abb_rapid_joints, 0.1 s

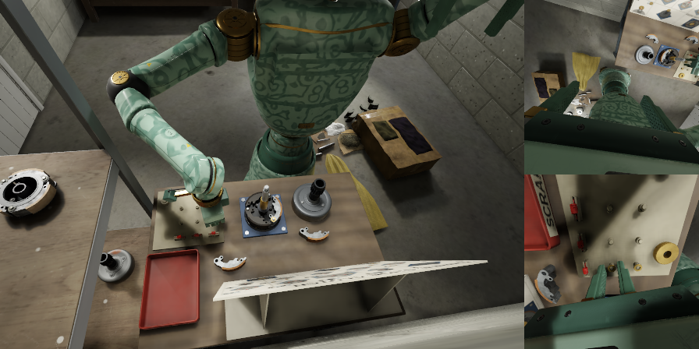R joints 84 63 -84 104 -131 102 88, 479 -340 877, 0 -1 -100, -98 -20 0, 21. L joints 161 28 -103 86 -92 140 -173, 374 139 1322, 3 -1 -100, 0 -100 1, 110. Torso joints 280. Base. Camera 781 -286 1527, -55 12 -83, 14 99 6
T_ROB_R: MoveAbsJ [84.3,62.7,-83.5,103.9,-130.7,102.3,87.8], vmax, fine, tool0;
T_ROB_R: g_MoveTo 20.6;
T_ROB_L: MoveAbsJ [160.9,27.8,-103.0,85.8,-92.3,140.3,-173.0], vmax, fine, tool0;
T_ROB_L: g_MoveTo 110.0;
Set_torso [280.1];
Set_base [0.0,0.0,0.0];

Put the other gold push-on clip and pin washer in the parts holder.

T_ROB_R: MoveAbsJ [84.2,62.9,-83.5,104.2,-130.7,102.3,88.0], vmax, fine, tool0;
T_ROB_R: g_MoveTo 27.9;
